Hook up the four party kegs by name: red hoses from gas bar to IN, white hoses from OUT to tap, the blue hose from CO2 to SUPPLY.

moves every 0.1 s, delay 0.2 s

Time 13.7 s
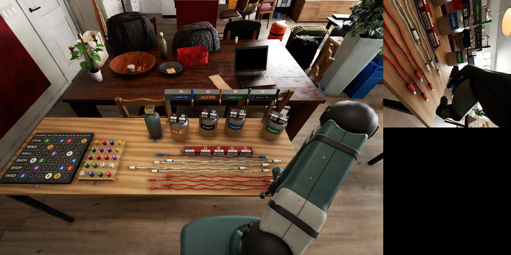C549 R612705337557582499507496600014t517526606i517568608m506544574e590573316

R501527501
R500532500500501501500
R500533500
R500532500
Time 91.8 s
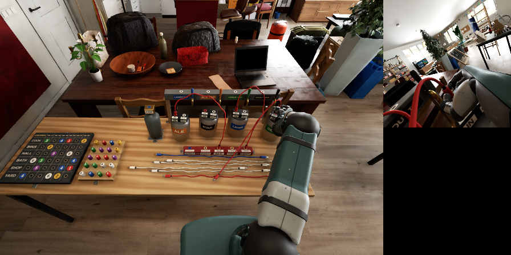C549 R629677442483529594598498518001t515535605i518558608m506545562e582600333

Rt504513493i503484490m500501498
R500500499t504509495i502488493
Rt504509496m500500499
R500500500m500499501
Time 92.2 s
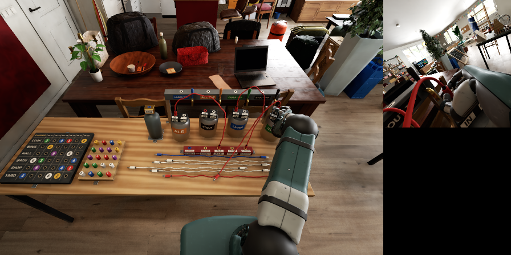C549 R630677442483529594598498518002t515535605i519559608m506546561e582601334

hold
hold
hold
hold
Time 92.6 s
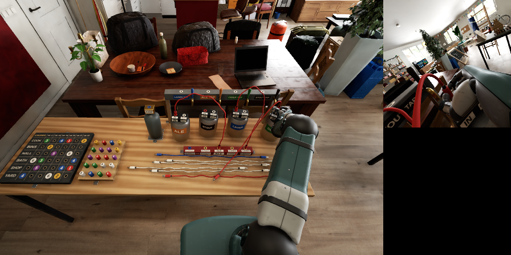C549 R630677442483529594598498518003t517534606i518559608m506545562e582601334

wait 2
R498504499
R496508499
R496510499
R499508500500500501500
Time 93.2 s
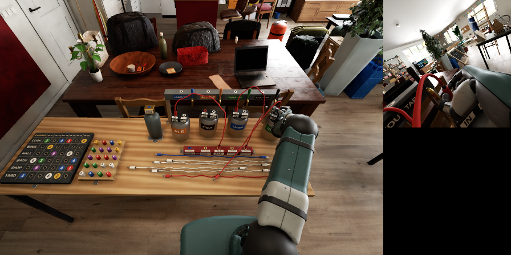C549 R629679442483529594598498518003t517534606i518559608m506545562e582602334

R502506500498501504500
R503505501497501506500t502512494i503487492m500500501
R502509501497501505500t501514492i503485490
R500511500t501511494i502487492
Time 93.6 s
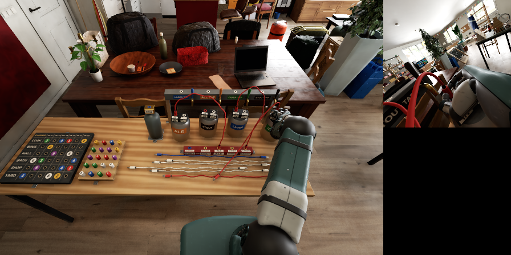C549 R629681442483530594598502518003t517534605i518559608m506545562e582603334

R499510499t502514493i503485491
Rt501516491i499484490
Rt501519490i496483489
Rt503520488i502479486
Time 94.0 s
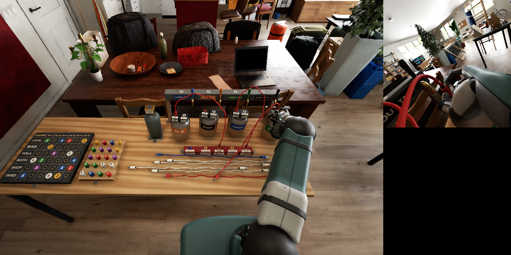C549 R630683442482531593598505517002t517535605i521558607m506545563e582604335

Rt503522486i503477484
hold
R500503500t501512494i502487493
R499501500t499500500i500499500
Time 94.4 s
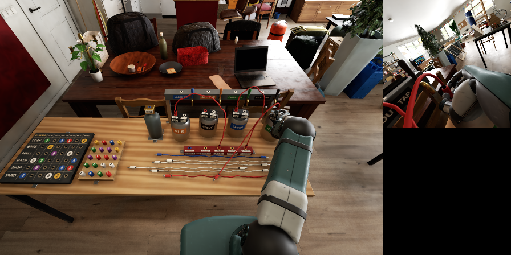C549 R630683442482531594598505517002t517535605i519559608m506545563e582604334

R499499500499500499500t500497501i500502500
R500497500498499498500t500495501i500503500
R501492501498499498500t500495501i500503499
R502486501498499498500
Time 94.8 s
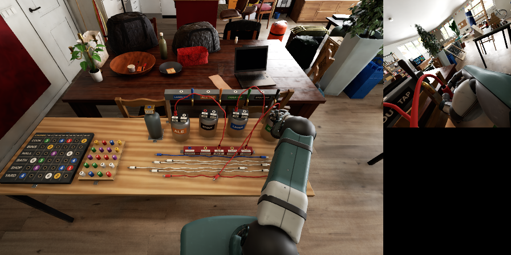C549 R629683442482532593598504517005t517533606i519561608m506545563e582603334

R502485501497499497500t500499499
R501488501497499497500
R500494500
R500497500499500499500t501501500i500501500m500499505
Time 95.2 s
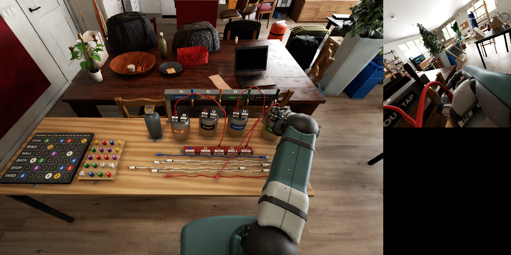C549 R630678442482536592598501518010t516529606i519563607m506545563e582599333

Rt501500501i499501500m500499506
Rm500500506
R500500500500500500500m500500506
R500501500t500505500i500495500m500499506
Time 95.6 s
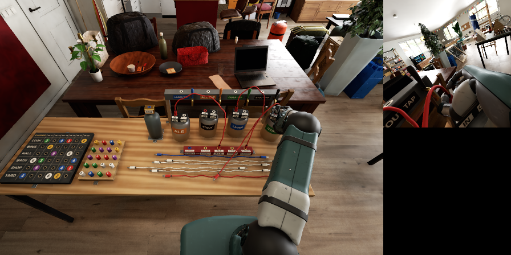C549 R630677442482538591598500519009t517530606i518564608m506544568e582598333

R500502499
Rt500504500
Rt500497500i501495500
R500501500i501495500
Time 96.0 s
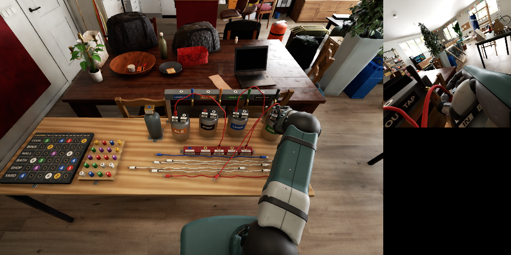C549 R630678442483538591598500519004t518533606i518560608m506543574e582598333

Rt500497500i501495500
Ri500495500
Ri500495500
Rt500502499i500498499
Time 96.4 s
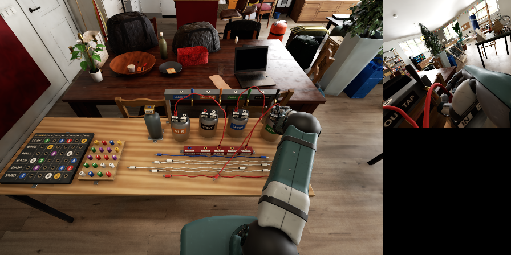C549 R630678442483538591598500519004t517530606i519555608m506543574e582598333

Rt501511495i502492494m500500498
R500501500t500505500i500499500m500501500
R500503500t501505498i501494497
R500507500t501514493i502485491m500500498
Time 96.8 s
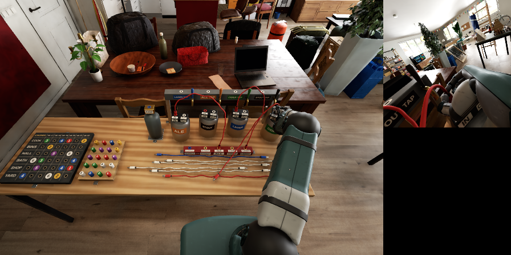C549 R630678442482538591598500519000t518534605i520552607m506543573e582598333

R500512500t503523485i505477482m500500497
R500517500t503524484i505477481m500500497
R500523500m500500497
R500525499t502523486i505478483m500500497
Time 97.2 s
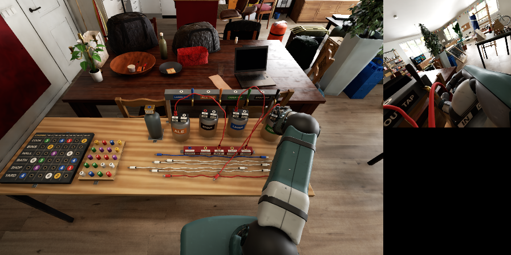C549 R630679443483537591598499519000t519535604i520551606m506544571e582600334

R500525498m500500497
R499521498m500500497
R499514499m500500497
R499511500
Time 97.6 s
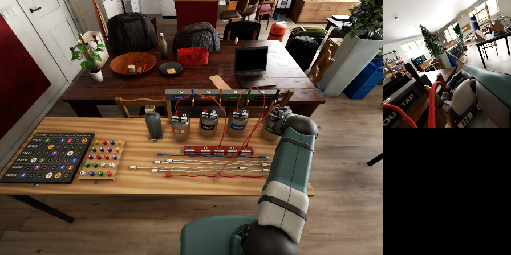C549 R631679443483536592598498519000t519536604i520551606m506544568e583602335

R499510500m500500497
hold
hold
R499510501
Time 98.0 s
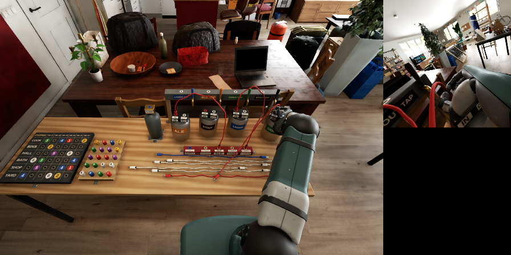C549 R631679443483537591598500519000t519536605i520551606m507544564e582600334

R499511501
R499517500
R499523500
R499526500
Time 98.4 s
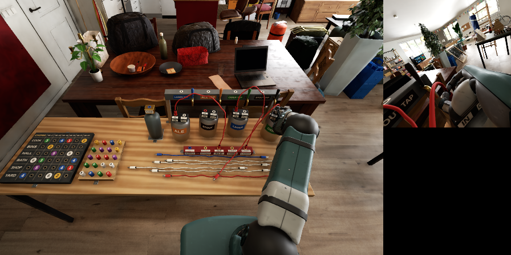C549 R631679443483537591598500519000t519536605i520551606m507544563e582601334

R500527500
R500524498
R499522497
R498515499
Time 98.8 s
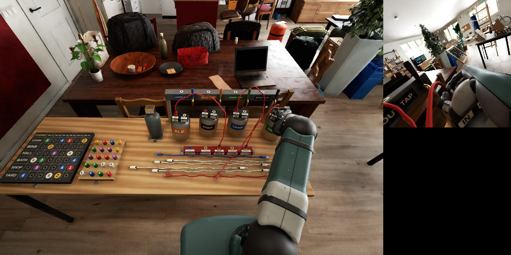C549 R631680444483536592598499519000t519536604i520551606m507544563e583603335

R497508500
R496506501
Rm500501499
hold
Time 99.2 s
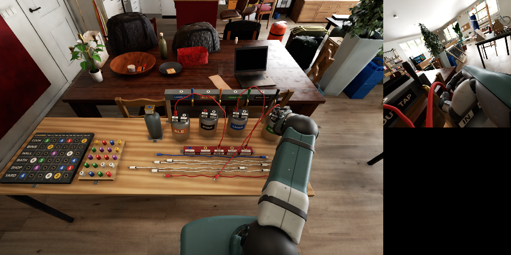C549 R631680443483538591598500519000t519536604i520551606m507544563e582601334

R497507501
hold
R499503500t502519490i504482487m500500502
R500498500t500508497i501496496
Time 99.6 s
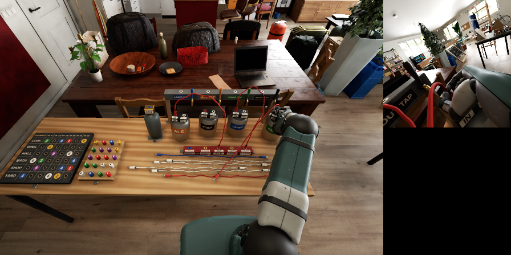C549 R630680443482537591598500519000t519536604i520551606m507545563e582601334

R501497500t499496503i498510501m500499506
R501497500t499493502i498513502m500499509
R502498499t500491502i498513501
Rt500495501i499507501m500500505
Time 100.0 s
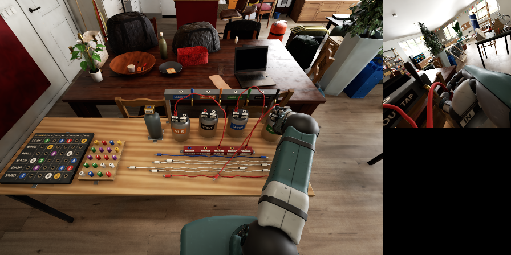C549 R630679443482538591598500519003t518534606i518559607m507544569e582600333

Rt500499500i500501500
R500501500m500500502
hold
R501501500
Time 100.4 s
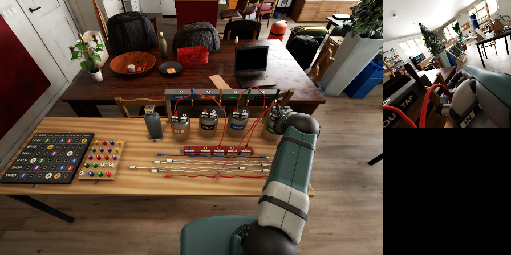C549 R631679442483538591598500519010t518529607i518565608m507544574e582600333

hold
hold
hold
hold
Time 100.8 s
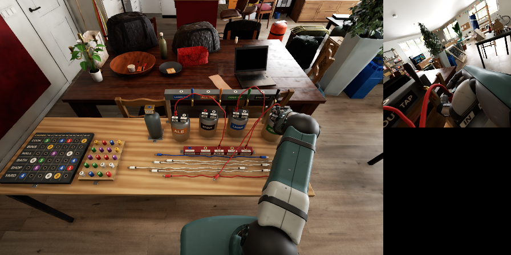C549 R631679442483538591598500519010t518529607i518565608m507544574e582600333

R501498493500501500500t500497500i500503500
R502496484
R499494471497501497500
R493493461493499493500
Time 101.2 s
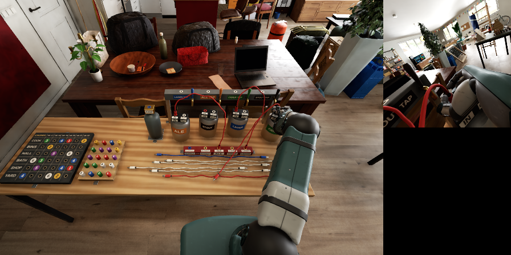C549 R631678439484538591598500518013t518527606i518567608m507544575e583597332

R486492457490497490500
R480494458488495488500
R477495459487494487500
R477495460486493487500
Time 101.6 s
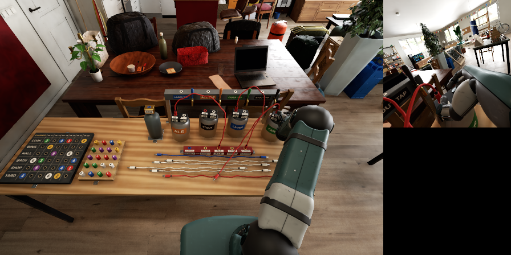C549 R628676424486548586598492520014t518527607i518568608m507544575e582582327

R477495460486493488500
R476496460486492488500
R476496460487492488500
R476496461487491488500
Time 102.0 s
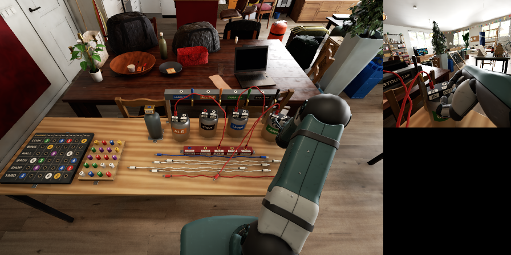C549 R619675407489566574592479532014t518527607i518568608m507544575e579569321

R475498463487491488500
R474501466487490488500
R473505471487489488500
R472507475488488489500
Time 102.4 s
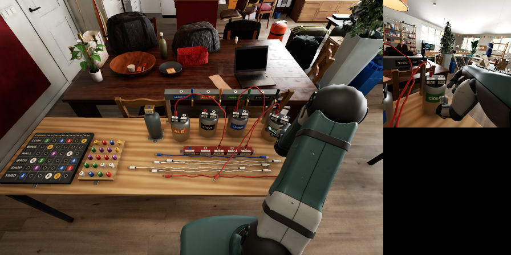C549 R610674390494580560583471547014t518527607i518568608m507544575e574559315

R471510479489488490500
R470512481489487490500
R469515485490486490500
R469517488490486490500
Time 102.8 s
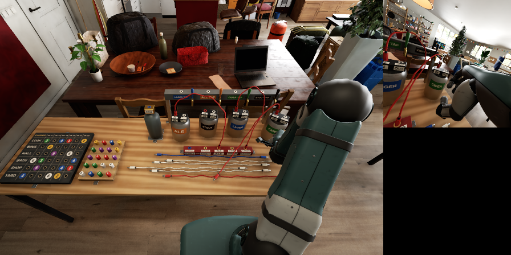C549 R599678379499589545569468565014t518527607i518568608m507544575e571556313

R469519490491486491500
R468519491491485491500
R468519491492485491500
R469518491492485491500
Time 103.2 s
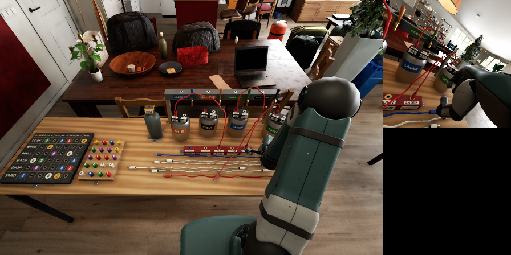C549 R586685373504594533549469582014t518527607i518568608m507544575e567558317

R470518491493485491500
R470518491493484491500
R470518491494484491500
R470518491494484491500
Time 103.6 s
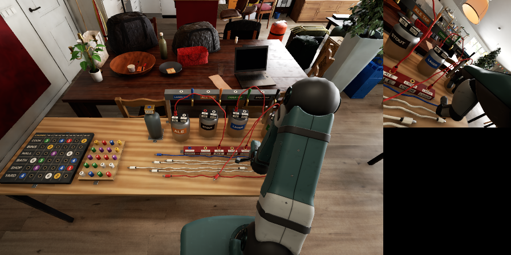C549 R574693369511596524526474593014t518527607i518568608m507544575e562562323

R470517491494484491500
R471517491494484491500
R471517491495483491500
R471517491495483491500
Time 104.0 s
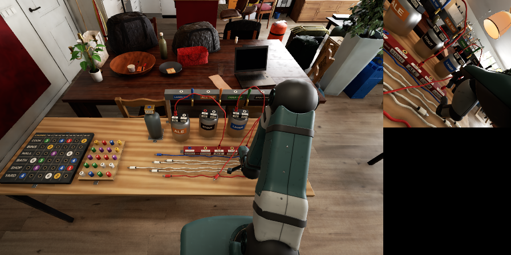C549 R561701364521596519497481598014t518527607i518568608m507544575e556567328

R472517491495483492500
R473517491496484492500
R473517491497484492500
R474518491497483492500
